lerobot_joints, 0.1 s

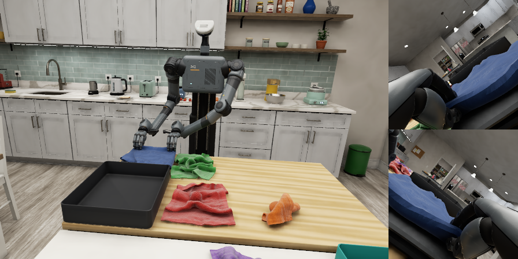R joints -38 5 9 92 -50 26 54, 367 -365 831, 57 2 -82, 82 2 57, 4, tips 17 42 121, 25 62 125, 6 63 125, -13 57 122. L joints 34 -8 -113 61 -28 -95 126, 371 -170 836, 59 2 -81, -81 -2 -59, 5, tips 17 -40 122, 25 -61 125, 6 -62 125, -13 -56 122. Torso joints 789. Base. Camera 1773 114 1388, -96 -9 -28, -11 99 3
{"right_j1.pos": -38.2, "right_j2.pos": 4.7, "right_j3.pos": 8.9, "right_j4.pos": 92.4, "right_j5.pos": -49.8, "right_j6.pos": 26.0, "right_j7.pos": 54.0, "right_grip.pos": 4, "right_thumb_x.pos": 17.3, "right_thumb_y.pos": 41.9, "right_thumb_z.pos": 121.4, "right_index_x.pos": 24.9, "right_index_y.pos": 62.3, "right_index_z.pos": 124.9, "right_middle_x.pos": 5.6, "right_middle_y.pos": 62.5, "right_middle_z.pos": 124.9, "right_ring_x.pos": -13.4, "right_ring_y.pos": 56.5, "right_ring_z.pos": 121.8, "left_j1.pos": 34.4, "left_j2.pos": -7.8, "left_j3.pos": -113.4, "left_j4.pos": 61.0, "left_j5.pos": -27.8, "left_j6.pos": -95.1, "left_j7.pos": 126.1, "left_grip.pos": 5, "left_thumb_x.pos": 17.0, "left_thumb_y.pos": -40.3, "left_thumb_z.pos": 122.0, "left_index_x.pos": 24.8, "left_index_y.pos": -61.0, "left_index_z.pos": 125.1, "left_middle_x.pos": 5.6, "left_middle_y.pos": -62.0, "left_middle_z.pos": 125.2, "left_ring_x.pos": -13.4, "left_ring_y.pos": -56.3, "left_ring_z.pos": 121.9, "t1.pos": 789.5, "forward.pos": 0.0, "left.pos": 0.0, "turn_left.pos": 0.0}

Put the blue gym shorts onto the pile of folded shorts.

{"right_j1.pos": -38.3, "right_j2.pos": 5.1, "right_j3.pos": 8.6, "right_j4.pos": 92.6, "right_j5.pos": -49.2, "right_j6.pos": 25.7, "right_j7.pos": 53.8, "right_grip.pos": 0, "right_thumb_x.pos": 19.8, "right_thumb_y.pos": 58.8, "right_thumb_z.pos": 113.9, "right_index_x.pos": 23.9, "right_index_y.pos": 46.8, "right_index_z.pos": 119.4, "right_middle_x.pos": 5.6, "right_middle_y.pos": 54.0, "right_middle_z.pos": 121.4, "right_ring_x.pos": -13.5, "right_ring_y.pos": 55.2, "right_ring_z.pos": 121.3, "left_j1.pos": 34.4, "left_j2.pos": -7.9, "left_j3.pos": -113.4, "left_j4.pos": 61.1, "left_j5.pos": -27.8, "left_j6.pos": -95.2, "left_j7.pos": 126.0, "left_grip.pos": 0, "left_thumb_x.pos": 18.9, "left_thumb_y.pos": -56.3, "left_thumb_z.pos": 115.5, "left_index_x.pos": 23.8, "left_index_y.pos": -47.6, "left_index_z.pos": 120.2, "left_middle_x.pos": 5.6, "left_middle_y.pos": -54.0, "left_middle_z.pos": 121.7, "left_ring_x.pos": -13.4, "left_ring_y.pos": -53.6, "left_ring_z.pos": 120.9, "t1.pos": 789.3, "forward.pos": 0.0, "left.pos": 0.0, "turn_left.pos": 0.0}
